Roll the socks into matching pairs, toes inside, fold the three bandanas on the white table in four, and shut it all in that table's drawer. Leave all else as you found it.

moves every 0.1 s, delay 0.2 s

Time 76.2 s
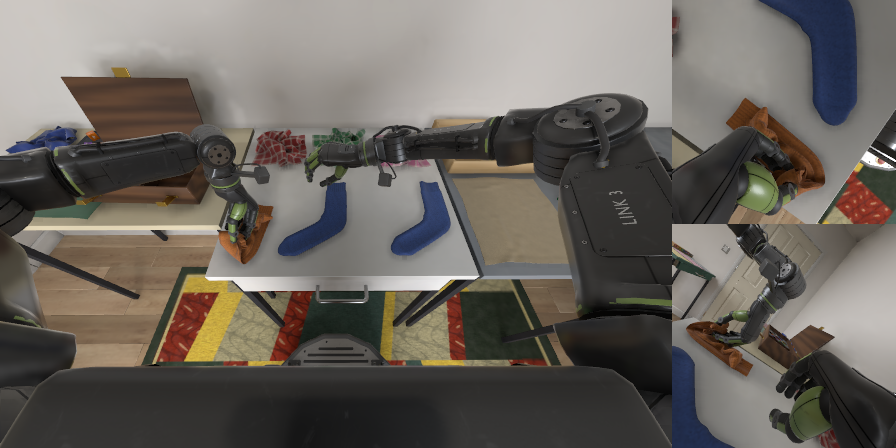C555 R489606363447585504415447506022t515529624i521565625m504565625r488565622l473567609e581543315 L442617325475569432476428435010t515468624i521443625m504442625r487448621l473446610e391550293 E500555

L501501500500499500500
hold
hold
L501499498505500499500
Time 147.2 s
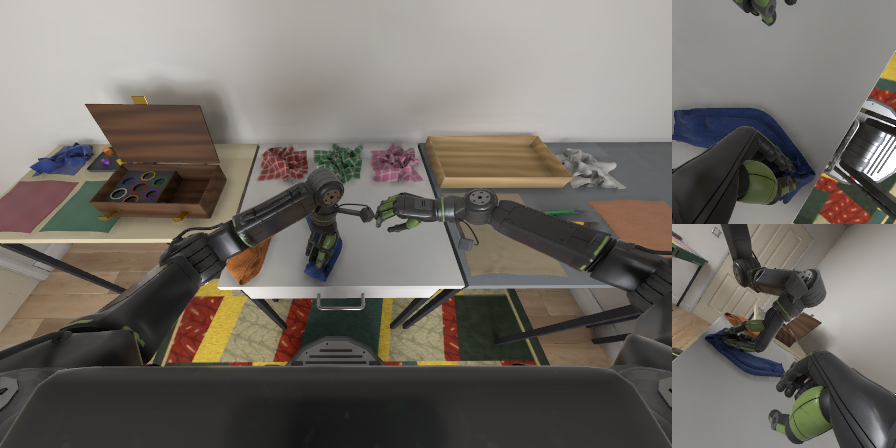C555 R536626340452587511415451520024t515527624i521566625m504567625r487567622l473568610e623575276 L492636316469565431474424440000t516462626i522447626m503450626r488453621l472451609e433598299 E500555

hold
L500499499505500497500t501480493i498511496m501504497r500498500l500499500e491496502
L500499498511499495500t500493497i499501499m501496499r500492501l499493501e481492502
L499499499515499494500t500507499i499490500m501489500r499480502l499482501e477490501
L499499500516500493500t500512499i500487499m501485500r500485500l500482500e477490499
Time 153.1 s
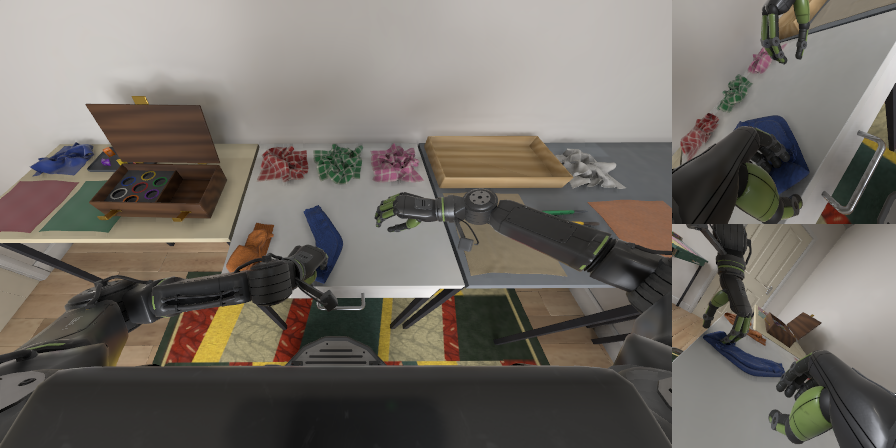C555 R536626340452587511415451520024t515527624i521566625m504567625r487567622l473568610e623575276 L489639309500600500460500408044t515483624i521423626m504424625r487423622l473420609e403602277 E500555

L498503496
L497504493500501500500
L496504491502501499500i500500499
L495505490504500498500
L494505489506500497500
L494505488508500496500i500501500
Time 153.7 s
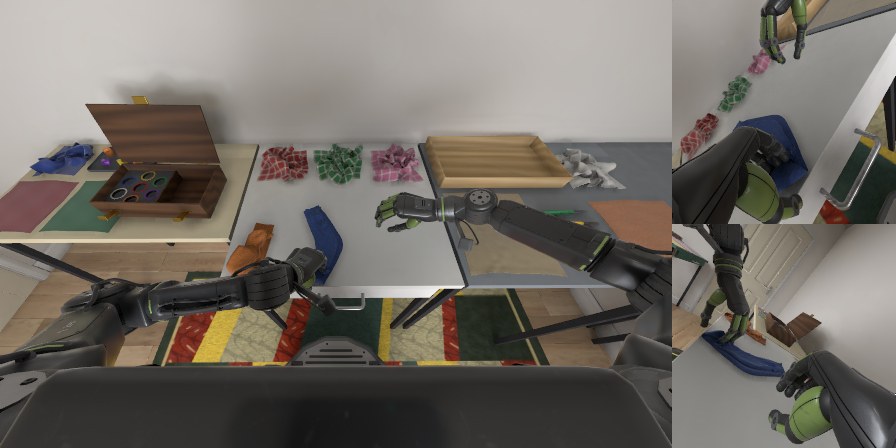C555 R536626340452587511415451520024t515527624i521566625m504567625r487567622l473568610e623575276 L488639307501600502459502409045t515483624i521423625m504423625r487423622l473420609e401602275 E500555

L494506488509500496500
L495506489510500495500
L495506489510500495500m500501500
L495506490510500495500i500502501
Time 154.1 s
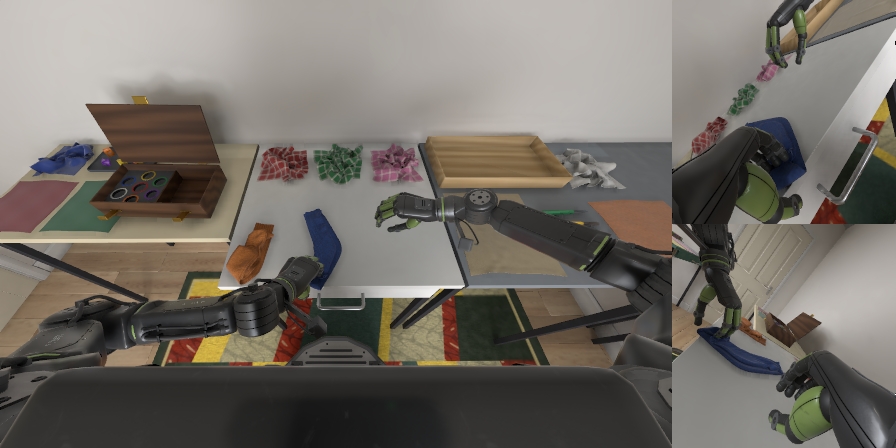C555 R536626341452587511415451520024t515527624i521566625m504567625r487567622l473568610e623575276 L486640303506599514460515410046t515483624i521422625m504422625r487423622l473420609e396603267 E500555

L496506491510500496500
L496506492509500496500
L497505494506500497500m500502500
L499505497504500498500
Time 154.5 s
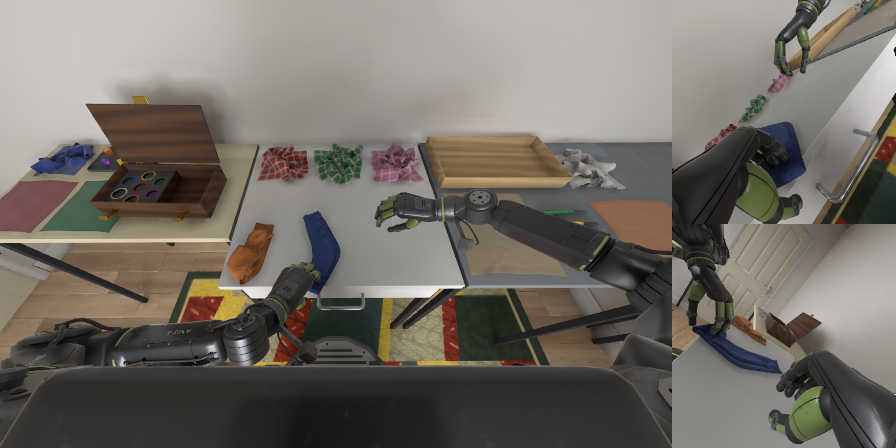C555 R536626341452587511415451520024t515527624i521566625m504567625r487567622l473568610e623575276 L485641300513595529461531413046t515483624i521422626m504422625r487423622l473420609e392603257 E500555

L500504499502500499500
Li501502499
L499503499
Lm501502500
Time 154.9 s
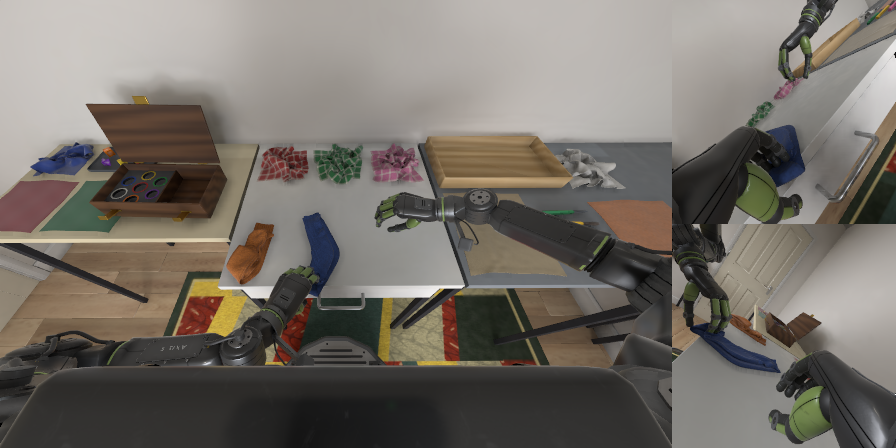C555 R536626341452587511415451520024t515527624i521566625m504567625r487567622l473568610e623575276 L485642299516592536462539416045t515483624i521423626m504423625r487423622l473420609e391602253 E500555

L499503499500500500500t500494500i500507500m500507500r500506500l500505500
L499503500502499499500t500488500i499512500m500512500r500512500l500511500e499499501
L499504501504499498500t500488500i499512500m500512500r500512500l500511500
L499505502505499497500t500489500i500512500m500512500l500511500
L499506501505500497500t501496499i500504499m500503499r500505500l500506500
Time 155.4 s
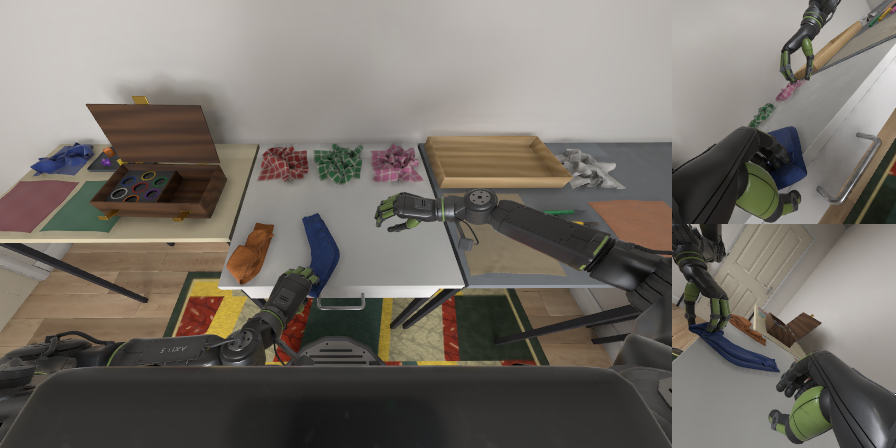C555 R536626341452587511415451520024t515527624i521566625m504567625r487567622l473568610e623575276 L485642300517591539463542417031t515476625i521429626m504429626r487431622l472428609e391602253 E500555

L499506501504500498500t501490497i500507498m500505498r500505500l500505500
L499506501t502484495i499511497m500507498r500506500l500505500
L500504502
L500503502500500500500
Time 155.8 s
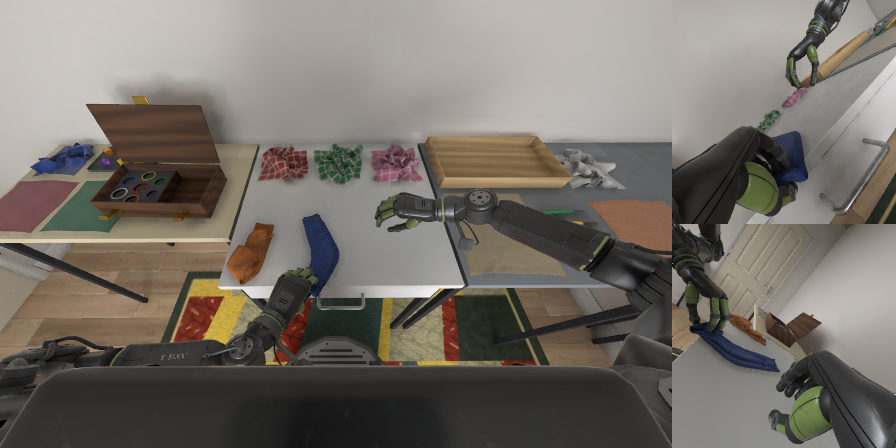C555 R536626341452587511415451520024t515527624i521566625m504567625r487567622l473568610e623575276 L485642301521587546465550421016t516465623i521435625m504434625r487438622l472437609e390602251 E500555

L499504502t500495498i500508498m500504499
L499503502m500504499r500502500l500501500
L500503502t500496499
L500503502499499501500t500498500i499505499l500501500
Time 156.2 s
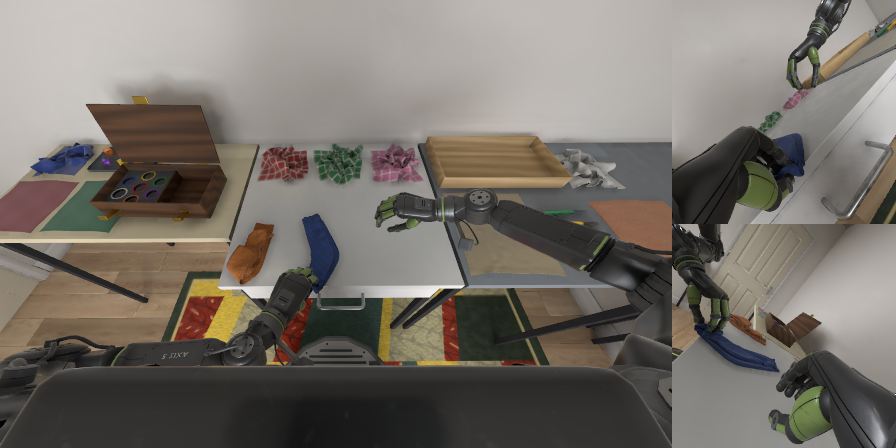C555 R536626341452587511415451520024t515527624i521566625m504567625r487567622l473568610e623575276 L486641302521586546465551421002t516457621i521440625m504439624r487442622l472440609e391603252 E500555

L499502503496499502500t500499500m500502500l500501500
L500501502492500504500t499501501i500503500m500501501r500501500l500502500
L500501502489500505500t499502501
L500501502488500505500t499502501i500502500r500502500
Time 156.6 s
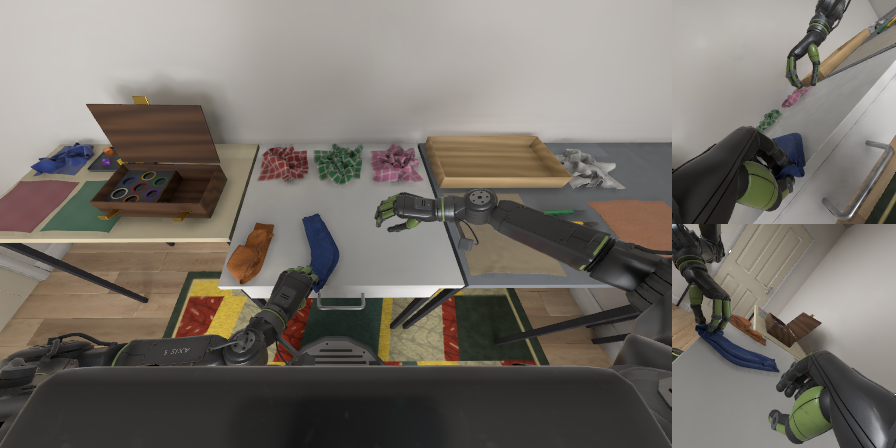C555 R536626341452587511415451520024t515527624i521566625m504567625r487567622l473568610e623575276 L486641303519588543465547419002t516458622i521441625m504440624r487443622l472441609e391603253 E500555

L500501502486500506500t500502501l500502500
L500501502485500507500t500502501r500502500
L500501502484500508500t500502501
L500501502484500508500i500501500e512498528
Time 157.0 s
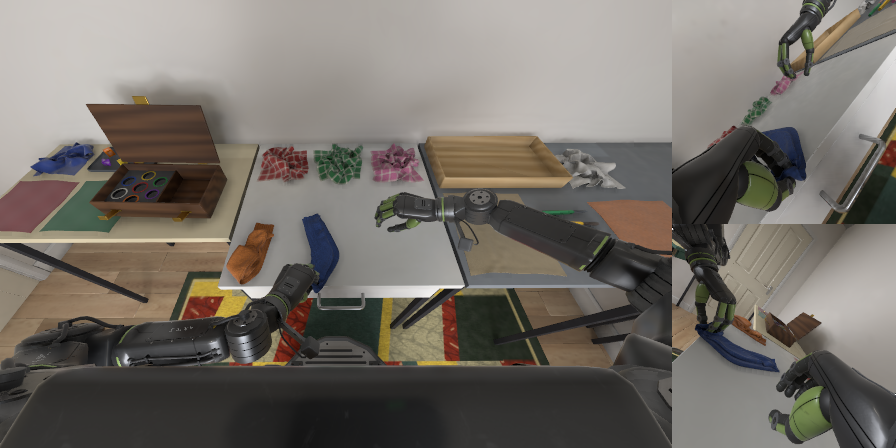C555 R536626341452587511415451520024t515527624i521566625m504567625r487567622l473568610e623575276 L486640303512596526462529412005t515461623i521442625m504441624r487445622l472443610e393603259 E500555

L500501502484500507500t500501500
L500501501484500507500r501501500
L499501501484500507500
L500502501485500507500
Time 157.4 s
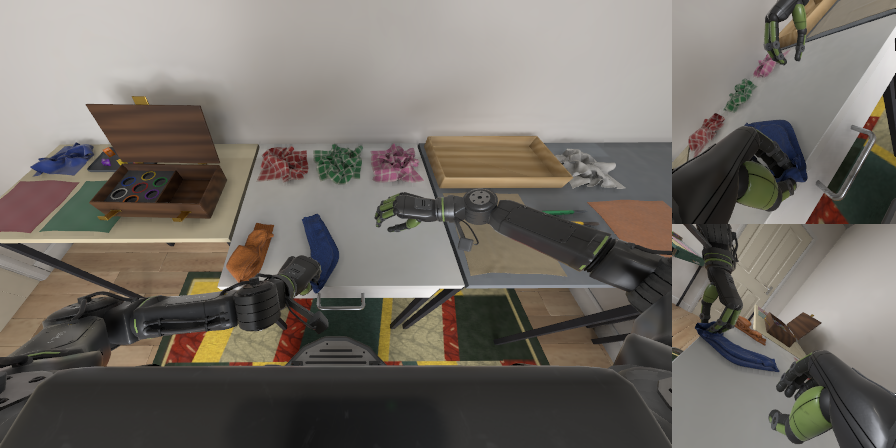C555 R536626341452587511415451520024t515527624i521566625m504567625r487567622l473568610e623575276 L486639303503600504460505408006t515463624i521442625m504441624r487446622l472444609e398603270 E500555

L500502500490500505500
hold
Lt500501500i500499500
hold
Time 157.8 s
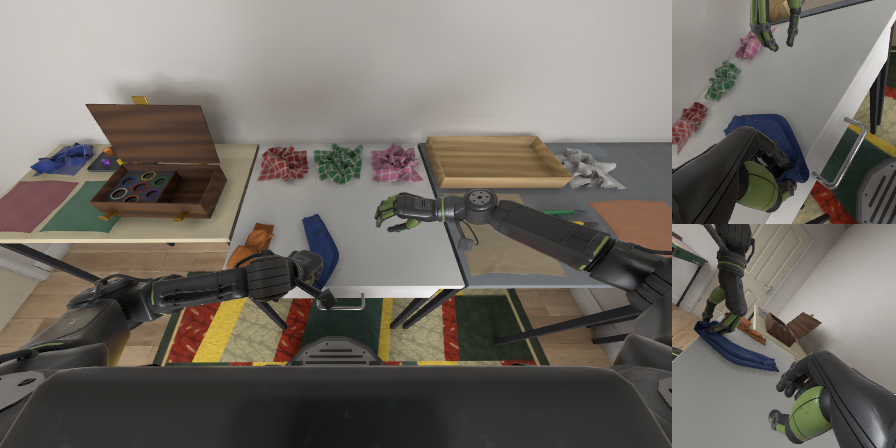C555 R536626340452587511415451520024t515527624i521566625m504567625r487567622l473568610e623575276 L486639303495599487460486409006t515463624i521443625m504442624r488446622l472444609e403602277 E500555

L499503499499500501500t500499500i501500500m500500501
L500502501494500503500t501493498i500503499m500502500
L501502503488500506500t501487496i500506498m500503499
L502501504485500507500t501485495i499507498m500503499
L501501505484500507500
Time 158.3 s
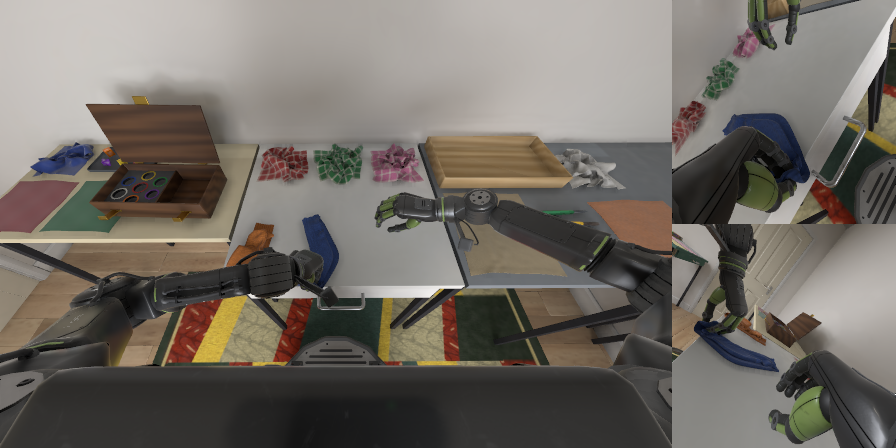C555 R536626341452587511415451520024t515527624i521566625m504567625r487567622l473568610e623575276 L486639304493598484461483410004t515463624i521444625m504443624r488447622l472444609e405602279 E500555

L501500505485500507500l501501500
L501499504485500507500t502487495i500507498m501502500r500501500
L502499505485500506500l500502500e517493519
L502498505485500506500t501489496i500506498e516488521
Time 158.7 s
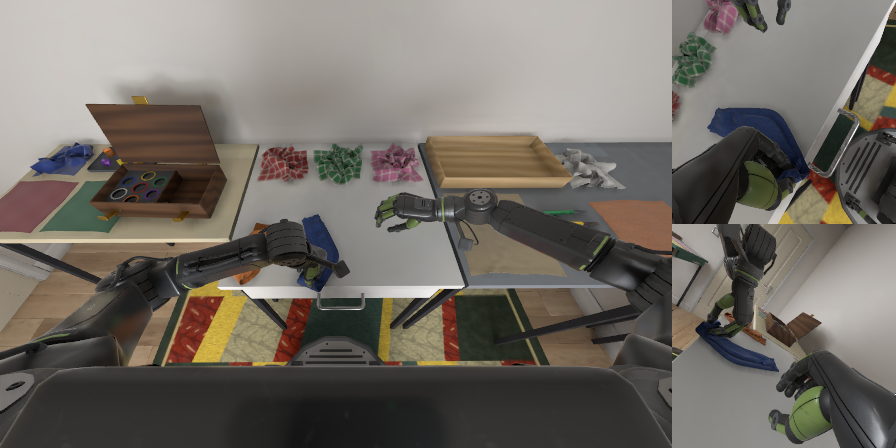C555 R536626340452587511415451520024t515527624i521566625m504567625r487567622l473568610e623575276 L487638305483591463463459416001t515460623i521445625m504445624r488447622l472444610e412601287 E500555

L502498505486500506500t501490497m500501500e515484522
L503498506487500506500t501491497i499505498r500501500e513482521
L503498506488500505500t501492498e513483519
L502498506490500504500t501493498e511483517
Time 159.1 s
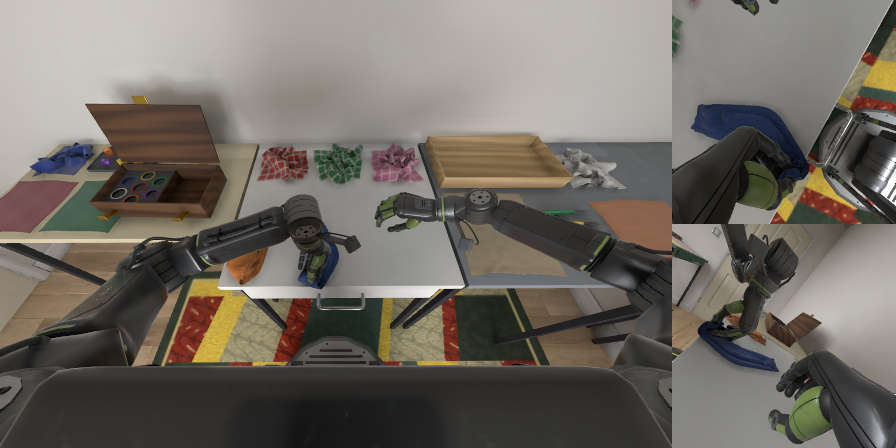C555 R536626340452587511415451520024t515527624i521566625m504567625r487567622l473568610e623575276 L488637306475579443468438428000t515460623i521444625m505445624r488448622l472446610e418597295 E500555

L501500505494500503500t501494498i500504499m500501500e508486513
L501500504497500501500t501495498e505489509
L501501502t500496499i500503499l500501500e502491506
L500501501500500500500e501492505
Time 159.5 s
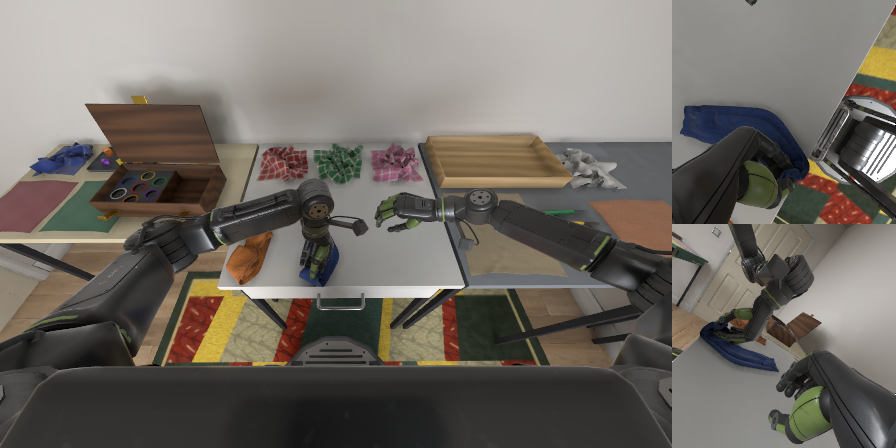C555 R536626340452587511415451520024t515527624i521566625m504567625r487567622l473568610e623575276 L489635308470568433473426438001t515460624i521444625m504445625r488449622l472446609e423590302 E500555

Lt500497499
Lm499500500
Lt500498499i500502499r500501500
Li500502500
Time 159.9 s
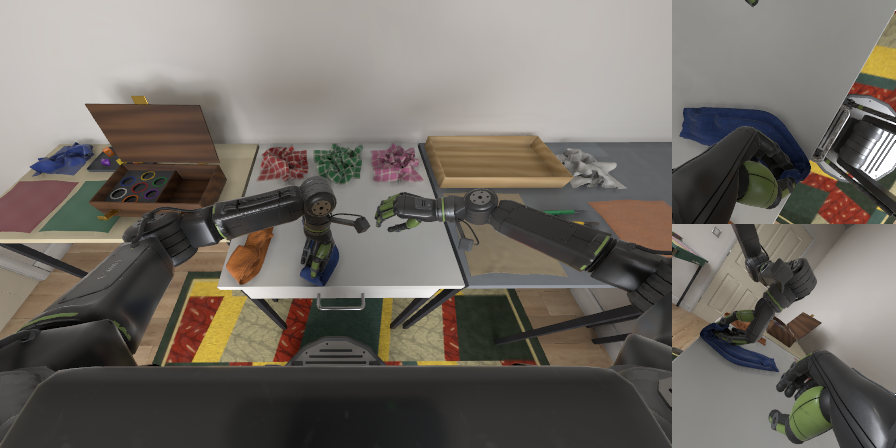C555 R536626340452587511415451520024t515527624i521566625m504567625r487567622l473568610e623575276 L489635309470567432473425439001t515461624i521444625m504445625r488449622l472447609e423587304 E500555

L499501500m501500500
L500501501t500496499
L501501503t500497499
L502500503
L501500503t500498500
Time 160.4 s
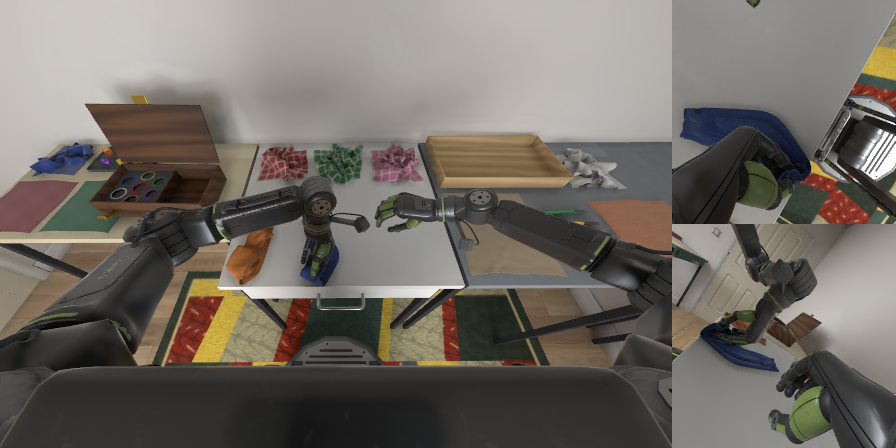C555 R536626340452587511415451520024t515527624i521566625m504567625r487567622l473568610e623575276 L489635310470567432473425439001t515461624i521444626m504444625r488449622l472447609e424587304 E500555

L501501503t500499500
L501501503i499501499
hold
hold
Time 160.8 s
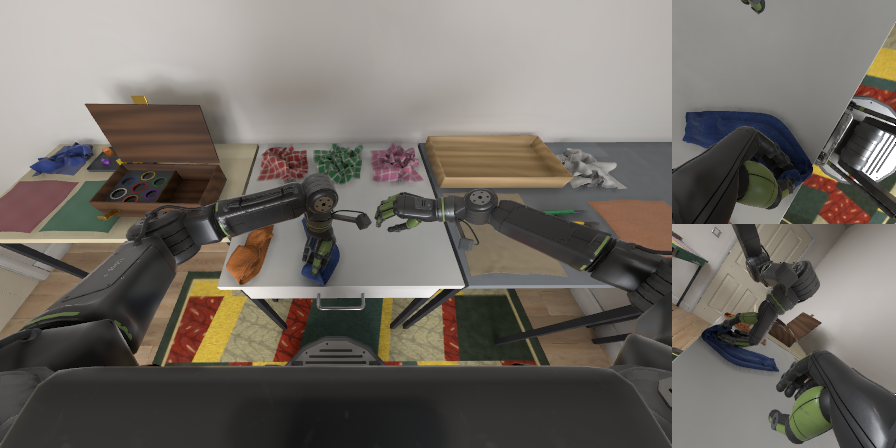C555 R536626340452587511415451520024t515527624i521566625m504567625r487567622l473568610e623575276 L490635312470567432473425439002t515461624i521444626m504444625r488449622l472447609e425587304 E500555

Lt500499500
hold
L499501499501500499500
L499500500506500497500t500502500i500498500m499497500r499495500l500496500
L500500500511500495500t500509500i500492500m499491500r499486501l499490500
L500500500514500494500t500513500i500488500m500487500r500484500l500483500
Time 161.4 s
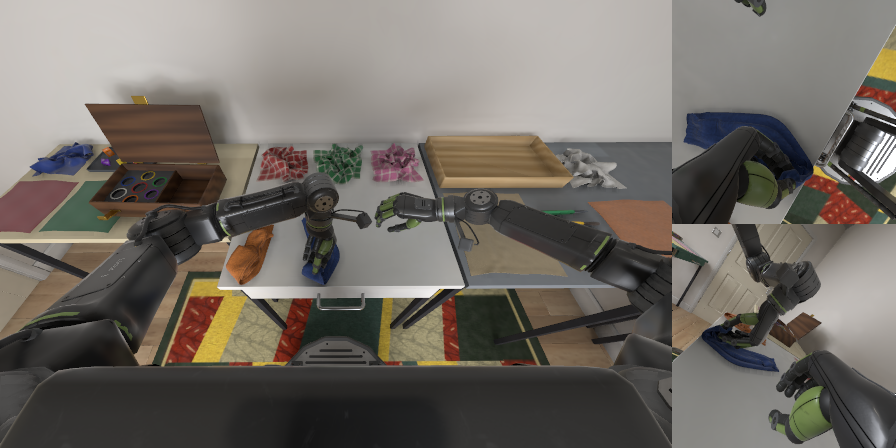C555 R536626340452587511415451520024t515527624i521566625m504567625r487567622l473568610e623575276 L490635312470567432473426439002t515462624i521444625m504444625r488449622l472447609e425587304 E500555

L499500500514500494500t500512500i500489500
L499499500515500494500r500492499l501491500
L500500500515500493500l501496500
L500500501515500493500
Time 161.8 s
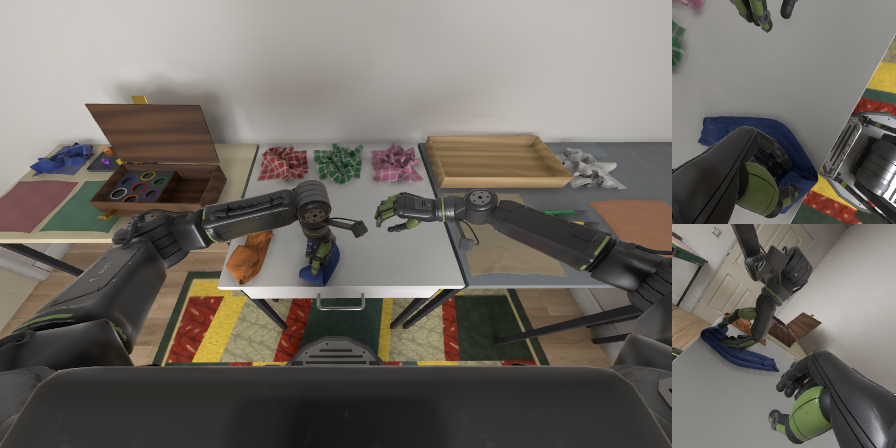C555 R536626340452587511415451520024t515527624i521566625m504567625r487567622l473568610e623575276 L491635313476581446467441426025t515473624i521433625m504433625r488434622l472432610e419587302 E500555

L499500501515500493500
L500500500516500493500
L500501499516500493500
L499500499516500492500
